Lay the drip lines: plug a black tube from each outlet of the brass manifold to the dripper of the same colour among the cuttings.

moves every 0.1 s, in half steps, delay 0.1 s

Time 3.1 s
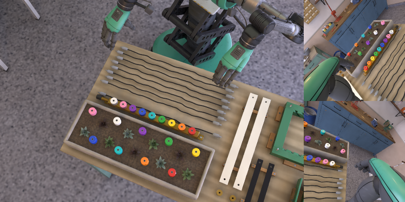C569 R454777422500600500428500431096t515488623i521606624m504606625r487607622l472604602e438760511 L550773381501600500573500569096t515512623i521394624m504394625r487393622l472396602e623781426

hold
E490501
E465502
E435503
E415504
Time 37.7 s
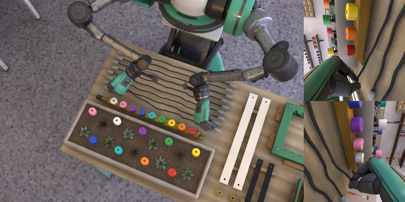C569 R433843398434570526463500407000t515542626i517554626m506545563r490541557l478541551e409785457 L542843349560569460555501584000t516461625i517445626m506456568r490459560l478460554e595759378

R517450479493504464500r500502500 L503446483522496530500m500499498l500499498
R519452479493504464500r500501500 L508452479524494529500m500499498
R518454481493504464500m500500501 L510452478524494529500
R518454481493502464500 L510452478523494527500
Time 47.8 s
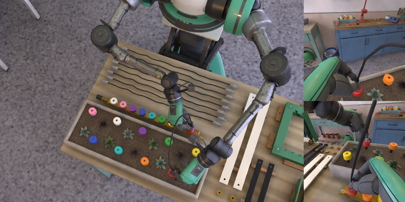C569 R519831345557578474460499408000t516541626i518553626m506544566r490542559l478540554e433796432 L499819299443580519541507591000t516462625i517447626m506456569r490459561l478460555e591767375

R501540493m500499501r500499501l501499501 L501550497
R500526491m500499502r500499502l501499502 L501536497
R499506492i499489496m500499502e502488495 L501510497
R497490493m500500502e499480494 L499494498
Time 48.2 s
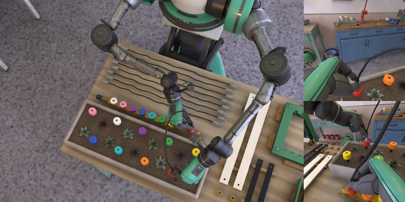C569 R519832345558577473460498408000t516541626i518552626m506544567r490541559l479540554e433797432 L499819300442579518540508591000t516462625i518447626m506456569r490459561l478460555e591768375

R498482495 L500484500
R497482497t501515496i501488496 L502480499
Rt501516495i502487495 Li501511496
R498488501t502517495i503485495m500500499 L501486502t500486496i501512496m500500499
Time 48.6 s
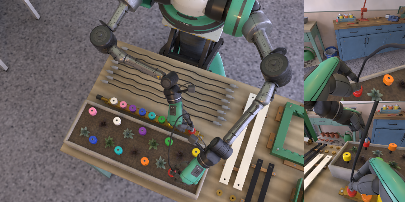C569 R519830345557579475460500408000t514541626i516553626m506544568r490541560l479540555e433794431 L499818299444581520541505591000t516463625i517447626m506456569r490459561l478460555e591766375

R498488501t502517494i503483494m500500498r500500499l500500499 Lt501485495i502514495r500500499l501499499
Rt502518494i503481493l500501499 Lt501484495i502515495m500500498
Rt501520493i502481492m500500498r499501498l500501498 Lt501482494i503516494r500499498l501499498
Rt502521492i504480492m500501498 Li503517493m500500498r500499498
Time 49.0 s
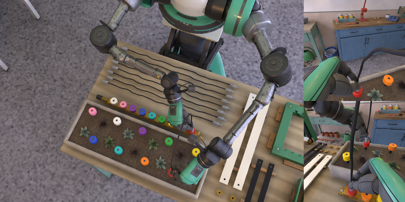C569 R519830345557579476460501408000t514542626i516553626m506544567r490541560l479540554e433794431 L499817299444581520541506591000t515462626i516446626m506456567r490459560l479460555e591765375

Rt502522492i504479491m500501498r500501498 Lt502480493i503519493r500499498
Rt502523491i503477490m500501498l500500499 Lt502479492m500499498l500500499
Rr500501498 Lt502478492i503521492m500499498r500499498l500499498
Rm500500499l500501499 Lt502476492i498518492m500499498
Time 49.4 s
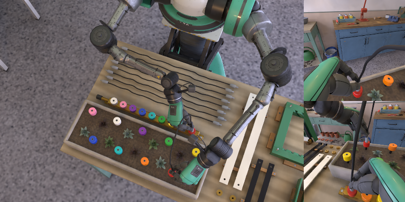C569 R519830345557579476460501408000t514542626i516554626m506545564r490542558l478541552e433794431 L499817299444580520541506591000t515462626i522450626m506456565r490458558l479459553e591765375

Rm500500499
Lm500500499r500500499
Lt505477492i504519492
hold
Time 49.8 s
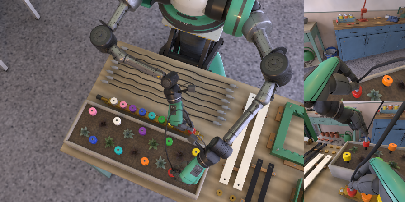C569 R519830345557579476460501408000t515542626i517554626m507545563r490543556l478542551e433794431 L499817299444580520541506591000t512460626i517449625m506455563r490457557l478458551e591765375

hold
hold
Rt502522492i503478491
Rt501514495i502486494m500499503r500499502l501499501 Lt504485495i502511495m500501503r500501502l500501501
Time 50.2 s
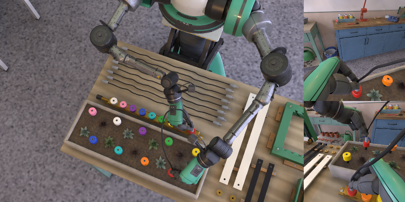C569 R519830345557579476460501408000t515542626i517554626m507545563r490543556l478542551e433794431 L499817299444580520541506591000t512460626i517449625m506455563r490457556l478458551e591765375

Rt500500498i499499498m500498507r500499503l501498505 Lt503499498i500498499m500502507r500501504l500501503
Rt500491499i498507499m500499507r500498508l501498507 Lt503507499i499491500m500501507r500501505l501502505
Rt500490498i498508499m500500506r500498507l500499504 Lt504508499i499490500m500500506r500501504l500501504
Rt501492498i499507499m500500505 Lt503507499i499492500m500500502
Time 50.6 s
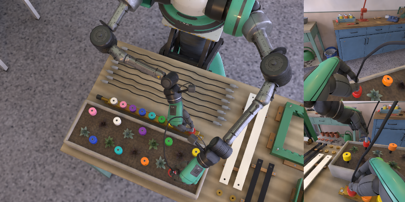C569 R519829344557579475460500408000t514538625i516557626m507543569r490542561l479540556e433794431 L499816299444580520541506591000t513463625i516445625m506457569r490458560l478460554e591765375

Rt500496499i499503500r500500502l500500502 Lt501503500i500496500m500500502r500500502l500500502
Rt500499501 Li500499500m500500502r500500502
Rt500501501i500499501r500500501 Lt500499500i500501500r500500502l500500502
Rl500499501 Lt499499500m500500502r500500502
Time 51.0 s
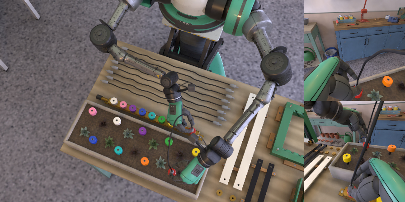C569 R519828345557578475460500408007t515531624i515562625m507543574r490541565l478540559e433793431 L499816299444580520541506591007t516469624i516438625m507457573r490459563l478460557e591765375

R499496503 L503498501
R495490502 L508490499r500501501l501500501
R487480506 L514476496r500501501
R480466513499500503500 L525454493l501501501
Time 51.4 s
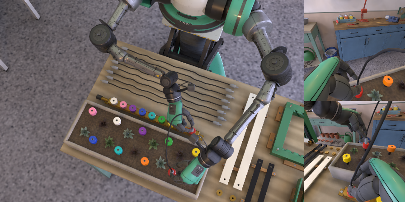C569 R518827345557578475460500408005t515532624i515561626m507543574r490540566l478539560e432793431 L500815299444580520541506591006t515468624i516439625m507457575r490459565l478460559e592765375

R473454523500500504500t500503500i501495500 L535434491499500498500t500497500i500503500
R477452537500500511500t500505500i501494500 L540416491498500496500t500495500i500504500e511460515
R482458549502500519500t500505500i501493500 L541406495497500493500t500495500i500505500e509454516
R489468559502502525500t500505500i501493499e489456505 L539406500495500489500t500495500i500505500
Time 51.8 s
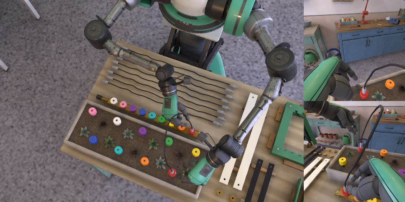C569 R513819350554581475460498409001t515535624i516558626m507543574r490540566l478539560e428789434 L507802297445581519541506591002t515466624i516441625m507457575r490460566l479461560e594760377

R492480565504502529500t500505500e494458501 L538416507494500487500t500495500i501505500
R483492560507502530500t500505500e495462502 L533436525491498484500t500495500i501505500
R469500553509500531500t500502499 L533462545487498480500
R454506544512500532500t501507498i501492498m500500499r500500499l501500499 L531484565481496476500t501494498i501507498m500500499l500500499
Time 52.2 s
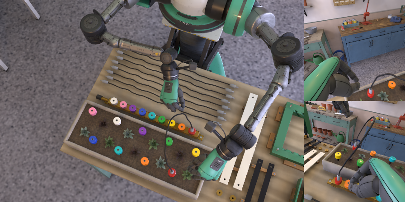C569 R509815363536590476459492409000t515540625i517552626m507543574r490540566l478539560e425780435 L516785299453587514540507591000t515460625i516446626m507457575r490460566l479461560e598750382

R444512538514502531500t501504498i501494498m500500497r500500497l501500497 L530506578479496472500t501488496i502513495m500500497r500500497l500500498
R438516534515502528500t500504499 L529514586479496472500t501489496i502511496l501500497
R438516532515502528500m500500497r500500497l500500498e482478519 L529518586479496472500t500495498i500505498m500500497r500500497
R438516532516500530500m500500497r500501498l500501498e486478517 L527520586476496471500i500504499m500500497r500500497l500500497
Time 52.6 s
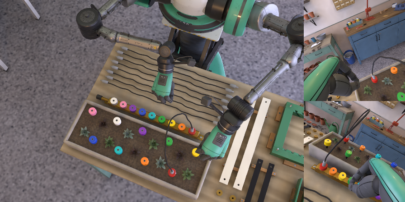C569 R497818372515598484460492409000t515540624i517551625m507543572r490540564l479539557e422776439 L524785314470595499539514591000t515459624i517449626m507457572r490460564l479461558e610739395

R438516532516502530500r500501498e486482517 L530520587478496470500t501496499m500500497e525462561
R436516533515502528500e488486516 L530518587478496470500m500500497r500499498l500499499e527478551
R438516532515502528500e488488516 L530522583478496470500l500499499e520482546
R438518534516502530500i500496499e489490516 L528526579480494470500e514486536
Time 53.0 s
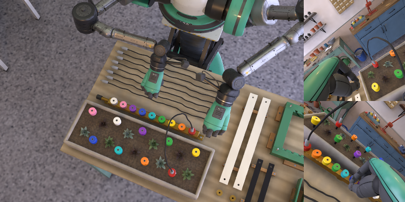C569 R482821379494600495461493408000t515540625i517551625m507543569r490541561l479540556e419772443 L531789331490598481540522589000t515459625i517448626m507456568r491460561l479461555e617732408

R438518532516502530500e489490516 L525530572482494469500i501504499r499499500e508494518
R438518532515502528500e489492516 L519540557487496466500t500495498e492496497
R438518532515502528500t501504498e489494516 L513552544493496464500t500496498m500500501e473496475
R438518532515502528500r500500499e491494515 L507564530495496463500e457498453
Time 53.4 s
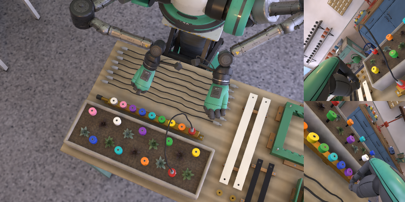C569 R468825387472596506461495408000t515540625i517551626m507543569r490541561l479540555e416770447 L538796346513594467542525587000t515459625i517448626m507457568r490459560l479460554e618730413

R438520532515502528500 L503570521496494462500i501503499l500500501e442502438
R438520532516500530500t500501499i500501500m500500501r500500501l500500501 L504572518499494463500t500500499i500499500m500500502r500500502l500500502e434508435
R436520533516500530500t500495500i499507500m500500504r500499503l500500502 L504572518499496463500t500506500i499492501m500500504r500501503l501501503e430516435
R438518532515502528500t500492500i499511500m500500505r500498503l500500503 L504572518499496463500t500509500i498487501m500500505r500502504l501501503e424526433
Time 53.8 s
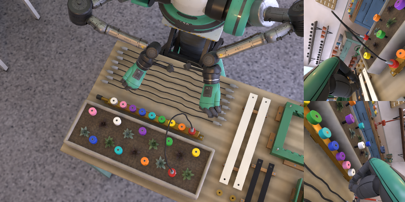C569 R453829394452586517461497408000t515539624i517551626m507543569r490541561l479540556e414769450 L540810352539585465544516588000t514461624i518449625m507457569r490459561l478460555e607731401

R438520532515502528500r500499503l500500502 L504572518497494464500i498488500r500501503l501501503e419538431
R438522532513502529500l500500502 L504574518497494464500t500504500r500500502l500500502e424554431
R439524531512502527500 L503576516496496467500e438584429
R449528527511500526500r500501501 L505574515496496471500i500499500e460602435
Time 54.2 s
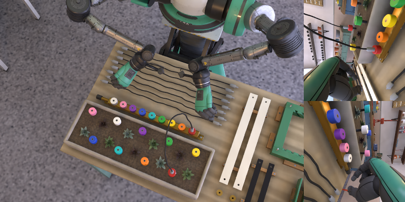C569 R439833402436572526460498408006t515532624i516561625m507543574r490539565l478540559e412769453 L542825356562571466544505590007t514469624i516438626m507457574r490460565l479461559e590739386

R460528522509500520500l501499501 L506564513497496477500t501499500e474604450
R476526515506500513500 L504548509498498486500e486576469
R486518508503500507500t500501500 L502530505499500492500e494546485
L501514502e501522493
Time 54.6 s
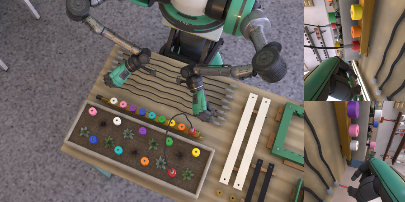C569 R429839407426560531460498408006t515531624i516562626m507543574r490540566l479539560e411771454 L543838358574558466542500591007t515468624i516437626m507456574r490460566l479461559e583759375

R498500501501500502500
hold
hold
hold
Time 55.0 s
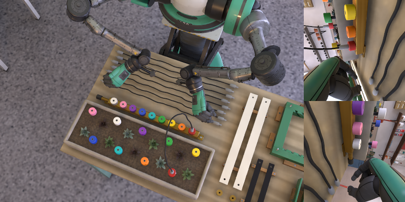C569 R429840407425558531460498408005t515532624i516562626m507543574r490540566l479539560e411772454 L543840358574557465543500591006t515468624i516437626m507456574r490460566l479461559e583762375

hold
L501498502
L502498504
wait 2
R501504502 L500502500
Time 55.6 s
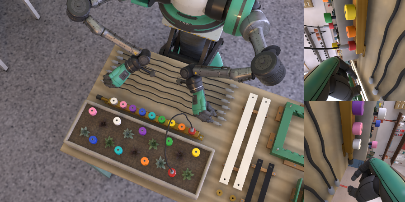C569 R429840407425558531460498408005t515532624i516562626m507543574r490540566l479539560e411772454 L543840359574557465543500590006t515468624i516437626m507456574r490460566l479461559e583762375

R501520502 L501520497e500520496
R500536500502500499500 L501538497499498498500e498542490
R502542499 L501542497e496544491
R502542499 L501528497e496524495
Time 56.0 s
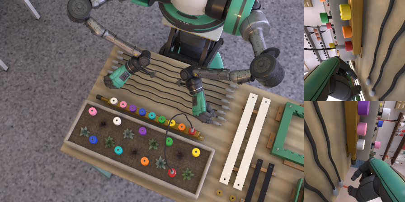C569 R429844407425558532460499408005t515532624i516562626m507543574r490540566l479539560e411773453 L543844358575557465542500591006t515468624i516437626m507456574r490460566l479461559e583766374

R500522500500498500500
hold
R501498502
L500500500
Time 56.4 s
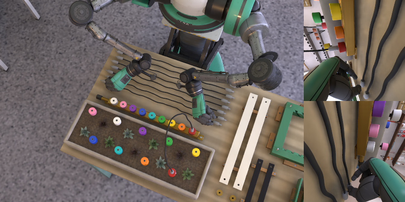C569 R429850407425558532461500408005t515532624i516562626m507543574r490540566l479539560e412776451 L543847358575556466542500591006t515468624i516437626m507456574r490460566l479461559e582769373

hold
R500500500
R500498500 L501496502
R500496500 L503490501
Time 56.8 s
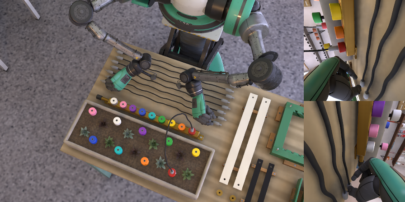C569 R429850407425558532461500408005t515532624i516562626m507543574r490540566l479539560e412776451 L543848358575556466542500591006t515468624i516437626m507456574r490460566l479461559e582770373

R500492500 L507478497501500502500
R500488500 L513466494502500505500e526462510
R500484500 L519454494505500511500e543448518
R501480502 L525444491508498518500
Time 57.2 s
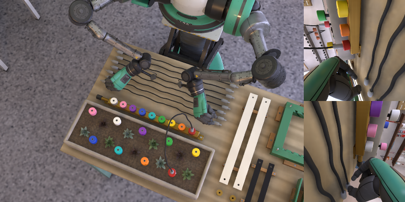C569 R429848407425558532461500408005t515532624i516562626m507543574r490540566l479539560e412776451 L544843357574558466542500591006t515468624i516437626m507456574r490460566l479461559e586765374

R501478502 L530442489513498525500e604460542
R502478499 L536444486513500529500e615466556
R500480500 L536448486513500529500e615488563
R500482500 L531454486512498527500
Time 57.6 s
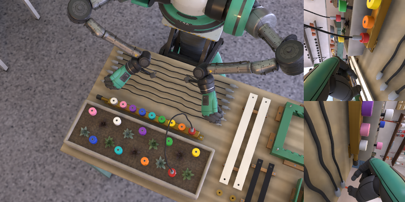C569 R429844407425558531461499408005t515532624i516562626m507543574r490540566l479539560e411774453 L550832355563573472541500591006t515468624i516437626m507456574r490460566l479461559e606756383

R500486500 L524464489510498522500
R500492500 L516478493506500513500
L509488496503500507500
R497498499
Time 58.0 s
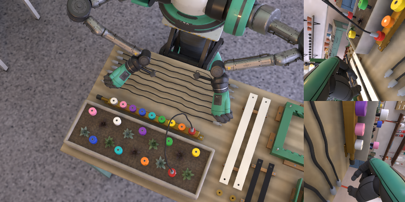C569 R429841407425558532461499408005t515532624i516562626m507543574r490540566l479539560e411772454 L555825353550584478541500591006t515468624i516437626m507456574r490460566l479461559e624760394

L500498500
R500498500
hold
hold
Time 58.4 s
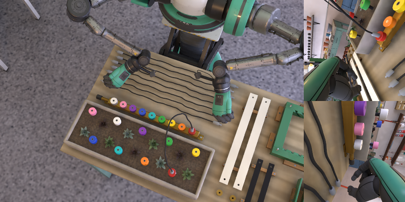C569 R429841407425558532461499408005t515532624i516562626m507543574r490540566l479539560e411772454 L555824353549585478541500591006t515468624i516437626m507456574r490460566l479461559e625761395

hold
L502498499
L505498498
L512498497499496498500
L517496495497494499500e506494508
L522496495497494499500e512498512
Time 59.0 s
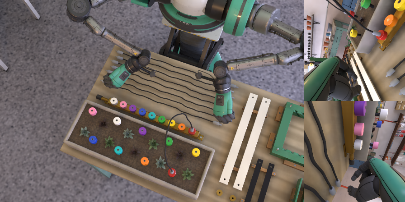C569 R429841407425558532461499408005t515532624i516562626m507543574r490540566l479539560e411772454 L557824353550584479540500592006t515468624i516437626m507456574r490460566l479461559e626762395

L526496495499492498500e515502513
L532494493499488498500e513498514
L536496493498488501500e515502520
L539496494498488501500e519504522
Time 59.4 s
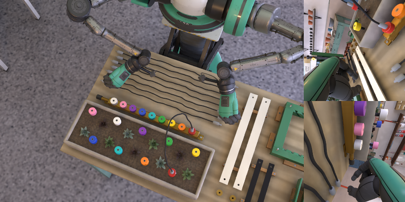C569 R429841407425558532461500408005t515532624i516562626m507543574r490540566l479539560e411772454 L563823351552584481534501594006t515468624i516437626m507456574r490460566l479461559e628761398

L541498495498486501500e520510522
L542500497500484500500e520512520
L540502497501484502500e518512521
L537504499502486504500e519516522
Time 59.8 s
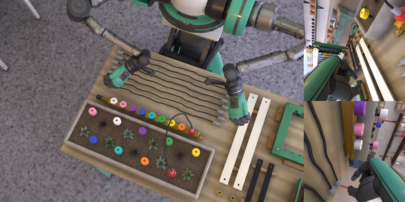C569 R429841407425558532461499408005t515532624i516562626m507543574r490540566l479539560e411772454 L571823350552584486524502597006t515468624i516437626m507456574r490460566l479461559e633764403

L534506502502486504500e518522521
L528510505502486505500e520526520
L523514507502488505500e516528517
L517514508505490507500e513532514
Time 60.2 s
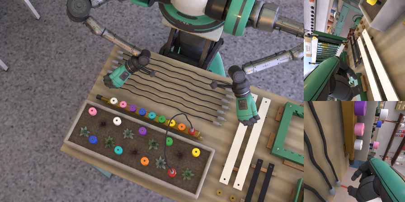C569 R429841407425558532461500408005t515532624i516562626m507543574r490540566l479539560e411772454 L579825351550586493513501599006t515468624i516437626m507456574r490460566l479461559e637769408

L508516508506492508500e507536510
L498520510506494508500e503536503
L487522510505496507500e501544497
R500498500e501498502 L480518509505500507500e497542493
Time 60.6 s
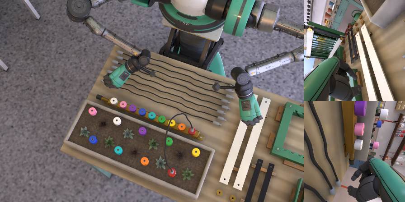C569 R429841407425558532461500408005t515532624i516562626m507543574r490540566l479539560e411772454 L580829353545589499506498600006t515468624i516437626m507456574r490460566l479461559e639776410

Re503498497 L472518510506502508500e493540490
L465514509505506507500e488536483
L458512508504508505500e482530475
L454512509503510503500e479528472
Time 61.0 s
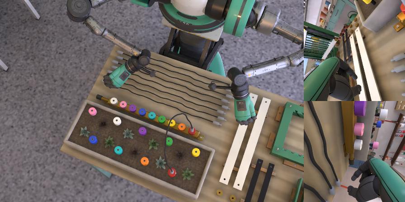C569 R429841407425558532461499408005t515532624i516562626m507543574r490540566l479539560e411772454 L574832354540591502508494600006t515468624i516437626m507456574r490460566l479461559e638785407

L451506508501512502500e475518469
L451502508502512499500e477510467
L453498508499514498500e472506466
L457496506498514496500e473502468
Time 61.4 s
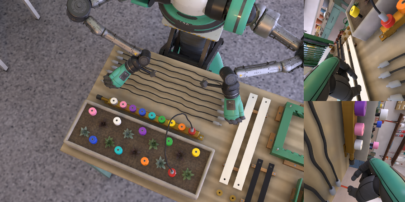C569 R429841407425558532461500408005t515532624i516562626m507543574r490540566l479539560e411772454 L564834356540592500516493598006t515468624i516437626m507456574r490460566l479461559e632789400

L459494507498514495500e470494467
L463492505496514491500e472486466
L469490503494514492500e470484472
L474488501493512490500e475480474
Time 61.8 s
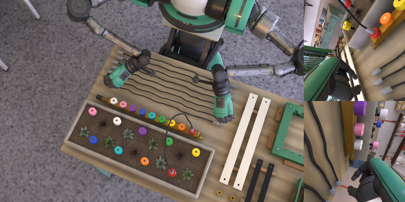C569 R429841407425558532461499408005t515532624i516562626m507543574r490540566l479539560e411772454 L555833357544590494526494596006t515468624i516437626m507456574r490460566l479461559e626788393

L478488501493512488500e473478475
L482488499493510488500e477474477
L486486498493508490500e477472482
L490486498493508490500e481476487
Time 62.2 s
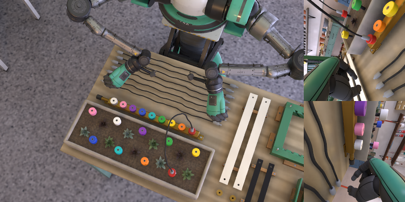C569 R429841407425558532461500408005t515532624i516562626m507543574r490540566l479539560e411772454 L551831357550585485534496594006t515468624i516437626m507456574r490460566l479461559e620783388

L495488498493506488500e481478487
L497488497493504490500e484478489
L498490495494504492500e488478492
L500490496494504492500e491480495
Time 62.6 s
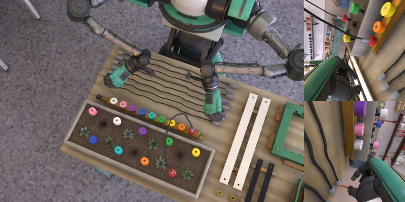C569 R429841407425558532461500408005t515532624i516562626m507543574r490540566l479539560e411772454 L549828356556580478538498592006t515468624i516437626m507456574r490460566l479461559e616778385

L499492498495504493500e494486496
L499492498496502495500e494488496
hold
hold
